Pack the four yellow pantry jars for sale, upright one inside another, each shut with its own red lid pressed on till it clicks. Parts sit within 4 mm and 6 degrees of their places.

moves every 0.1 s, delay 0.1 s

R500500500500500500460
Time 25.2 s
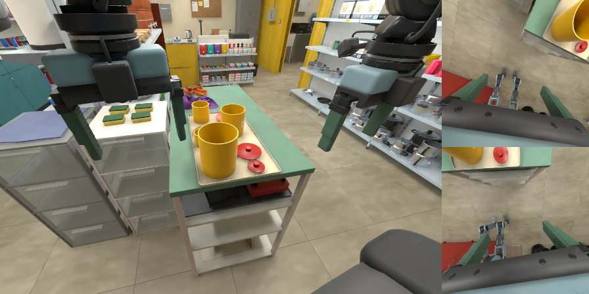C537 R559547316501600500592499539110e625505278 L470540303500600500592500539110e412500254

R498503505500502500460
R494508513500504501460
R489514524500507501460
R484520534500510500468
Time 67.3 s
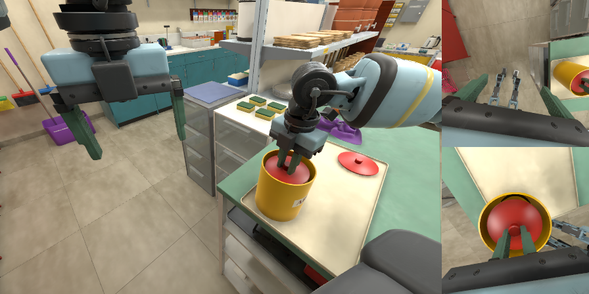C537 R543581331500600500557500418022e614531305 L470539303500600500592500539110e412500253

R500503500
R500501500
hold
R500501500
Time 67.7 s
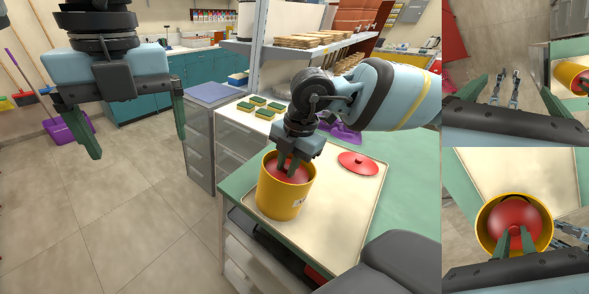C537 R543583331500600500557500418022e614531305 L470539303500600500592500539110e413500254

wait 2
R500499500
R500499500500500500510
R500499500500500500508
hold
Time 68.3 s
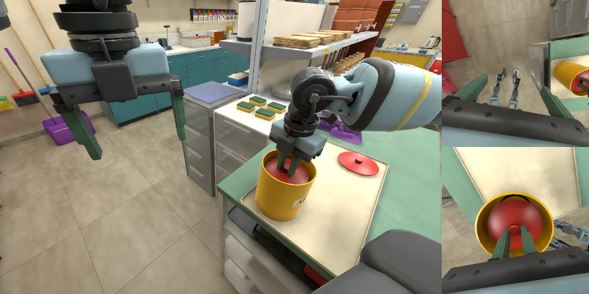C537 R543582331500600500557500418030e614531305 L470539303500600500592500539110e413500253

hold
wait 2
R500486500500500500514
R503474501
R515475507
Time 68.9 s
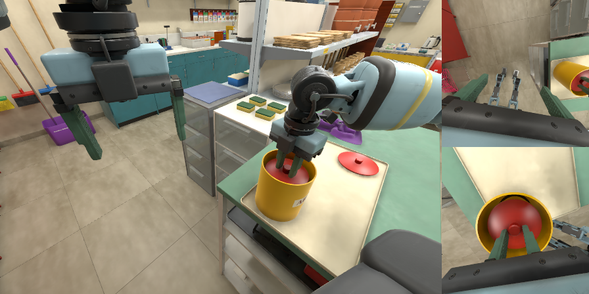C537 R543578331500600500557500418043e614529304 L470539303500600500592500539110e413500253

R529483514
R542493520
R549501524
R551506524
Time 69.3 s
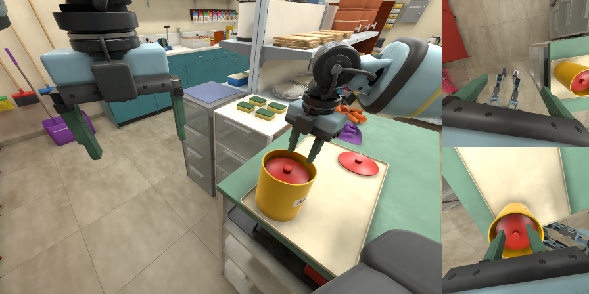C537 R554572336500600500557500418044e620532300 L470539303500600500592500539110e413500254

R550508524
R550510524
R550511524500500499500e510507487
R550512524e508505490
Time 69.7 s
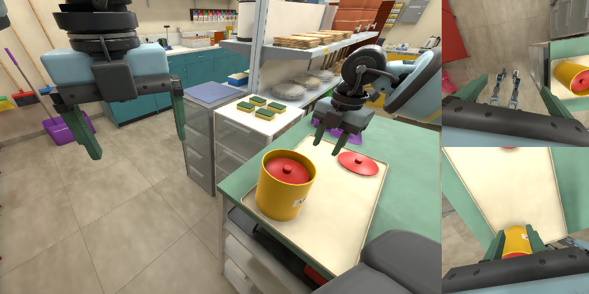C537 R576575347499600500557500418044e628538293 L470539303500600500592500539110e413500254

R550513524e506505493
R550514524
R549514524
R549516524
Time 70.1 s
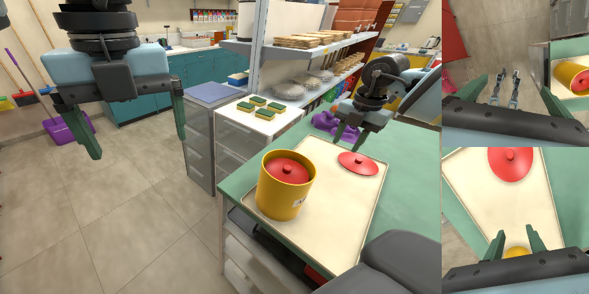C537 R598581357499600500557500418044e630540289 L470539303500600500592500539110e413500254

R548518524
R547520523
R545523522
R539529520
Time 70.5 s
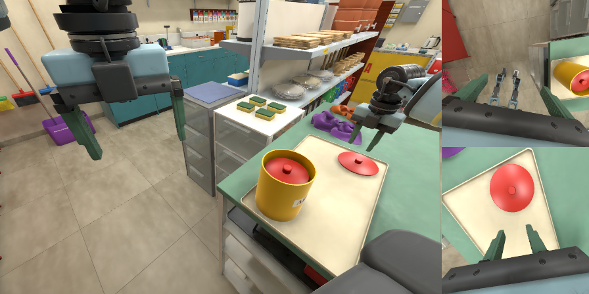C537 R619589367499600499557500418044e629541292 L470539303500600500592500539110e412500254

R532532517
R519528511e490502513
R506521505
R500511502
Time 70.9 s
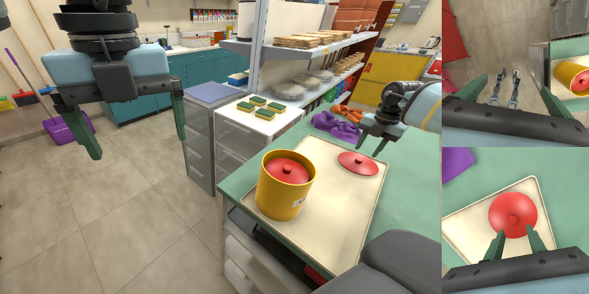C538 R633602373499600499557500418044e624543298 L470540303500600500592500539110e412500253

hold
hold
hold
R499501500
hold
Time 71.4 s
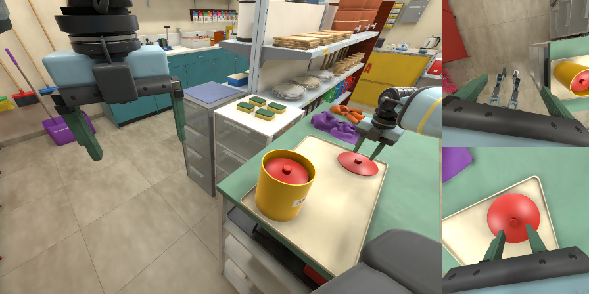C537 R633605374500600500557500418044e623543298 L470540303500600500592500539110e412500254

R500500500
hold
R500502501
R498513502
R498523502
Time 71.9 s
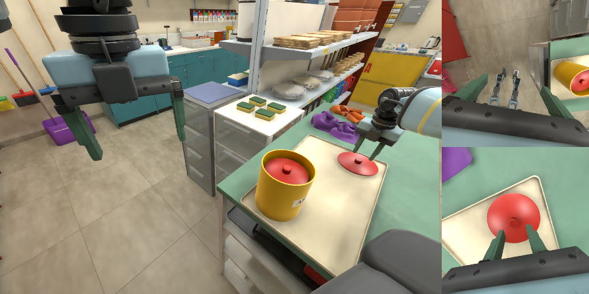C537 R633605374500600500557500418044e623544298 L470540303500600500592500539110e412500254

R499523501
R499517500
R499509500
hold
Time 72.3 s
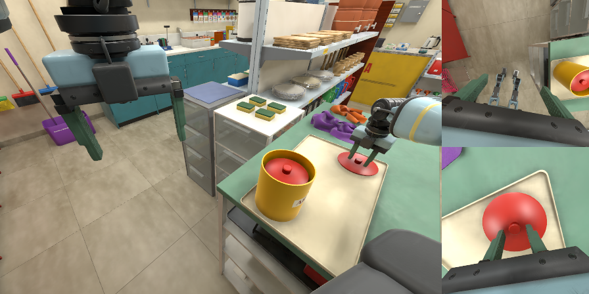C537 R632614375500600500557500418044e622546299 L470540303500600500592500539110e412500254

hold
R500500500499499500460
R500500500499500500460
R500500500500500500463
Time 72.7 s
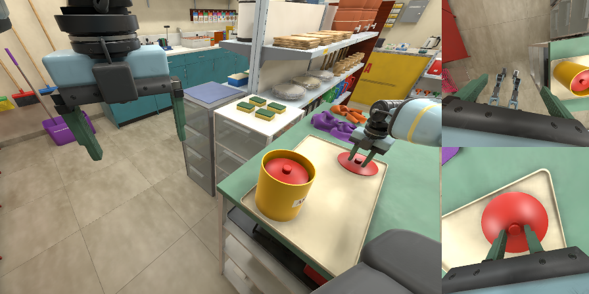C537 R632615375500600500558500418030e622546300 L470540303500600500592500539110e412500254

hold
hold
hold
R499486499
R495471498
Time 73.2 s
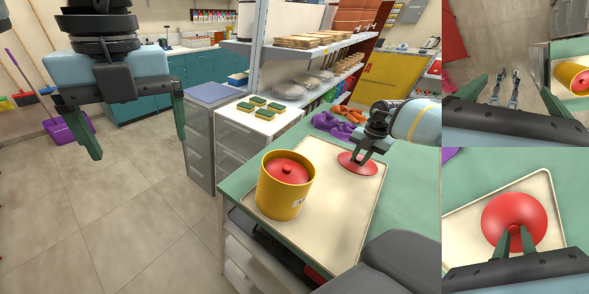C537 R632615375500600500557500418022e622546300 L470540303500600500592500539110e412500254

R485461493
R475459488
R467461484
R462466482
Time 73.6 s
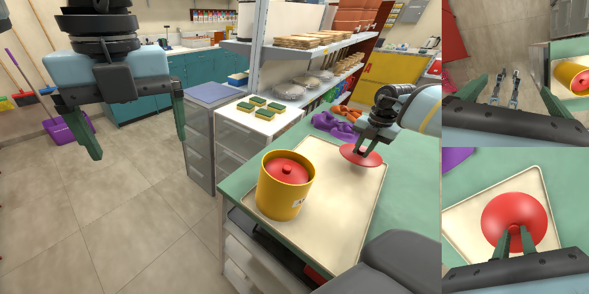C537 R626600372500600500558500418022e626543295 L470540303500600500592500539110e412500254

R459470481
R456472480
R455475479
R455477478
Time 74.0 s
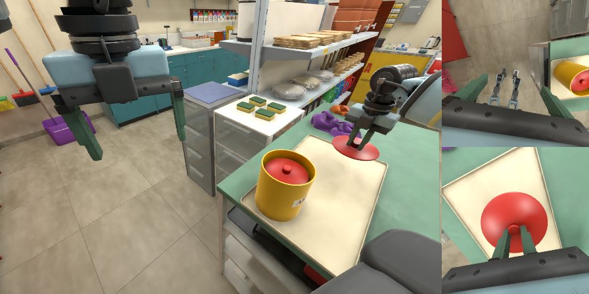C537 R609586364500600500558500418022e629541291 L470540303500600500592500539110e412500254

R454478478e498492501 Le500500499
R453479478
R452480477
R452482477
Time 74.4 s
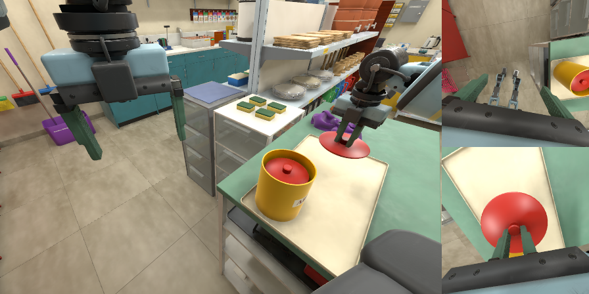C537 R589576354500600500558500418022e629538291 L470539303500600500592500539110e413500253

R452483478
R452484477
R451486477500500501500e485484513
R451489477e482481514
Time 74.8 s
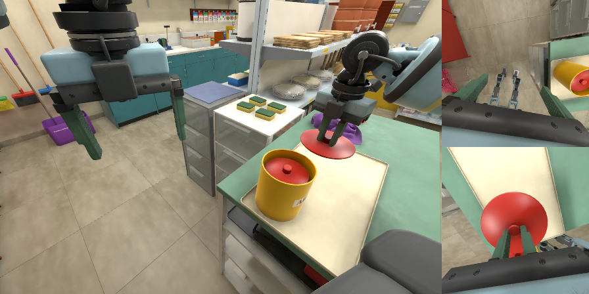C537 R569568344501600500558500418022e624534296 L470539303500600500592500539110e413500253

R453495477
R458502480
R473509487
R488512494
